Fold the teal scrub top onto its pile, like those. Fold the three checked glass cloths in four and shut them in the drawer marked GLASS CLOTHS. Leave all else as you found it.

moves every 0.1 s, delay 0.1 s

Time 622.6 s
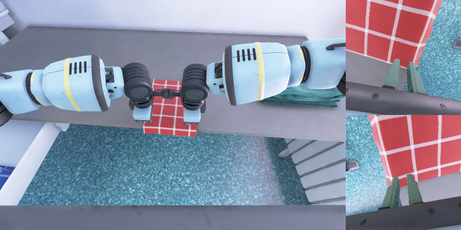C554 R518616333502598522505478597016e584530303 L479616336501598522493522403016e407549298 E500554

R502493487515499499500 L498494489515501498500
R503495487515500499504 L498494488515502499503
R503496487515500499500 L497495488515502499500
R502496487516500499506 L498496488516502498507e491503495
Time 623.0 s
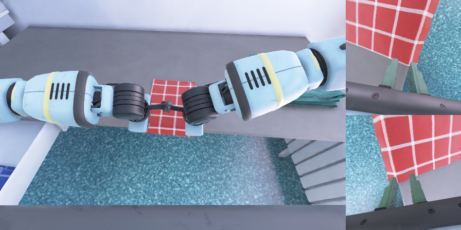C554 R519613328503590544504456590024e584527303 L478613331504590544491544411023e401550295 E500554

R501497489516500499500 L498497490516501498500
R501498490515500500510 L498498491515501499509
R502500491515500500500e485507503 L498500492515501498500
R501502491516499499509 L498501492515501498509
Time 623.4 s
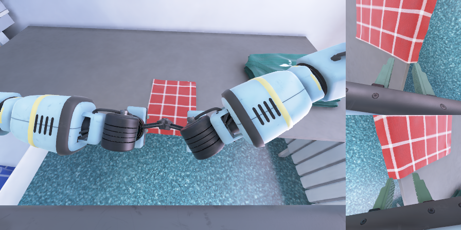C554 R520612323504577564504436577040e580530304 L477612326507577564491564424039e398553293 E500554

R501503492516499499500 L498503491516500498500
R501505491515500499509 L498505492516500498510
R501507491515500499500 L499506492516501498500e502517496
R501508492516499500509 L498507492516501498509
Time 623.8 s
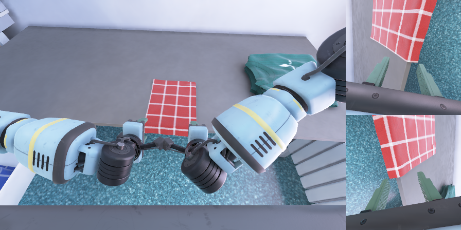C554 R520614319504559580502420559058e571538305 L476614323509559580493581441058e398561291 E500554

R501509492516499500500 L498509491515501498500
R500510491516499499509 L498510492515501498509
R500512492515499499500e471526496 L498511492516501498500e503526489
R500512494514500500500e461514495 L498511492515501498500e501529485
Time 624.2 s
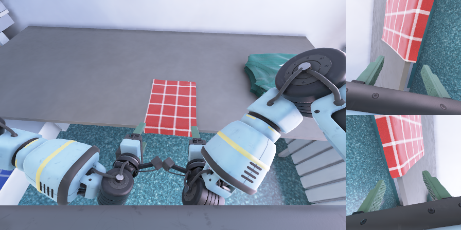C554 R520618315503538592501408538076e561549304 L475618319512538592495592462076e399571287 E500554

R499507497509500500500e470504496 L499507494509500498500e500519489
L500502498503500499500e500507496
hold
hold
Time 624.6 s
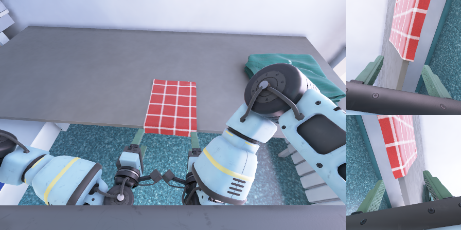C554 R520620314503528596501404528076e553551303 L475620317513528595497596473076e399576284 E500554

hold
hold
R500507504500500500504e505507499 L501508507500500500504
R500514510501500500508e509512499 L502515513500500501507
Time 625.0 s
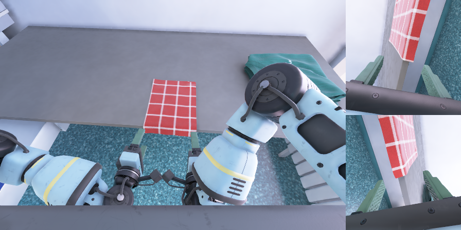C554 R520620314503528596500404528076e553551303 L475620317513528595497596473076e399576284 E500554

R500514515e510509500 L503514516
R500511517500499500500e510505500 L503511517500501500500
R500506519e514502501 L503506520
R501503521e519502501 L502503523
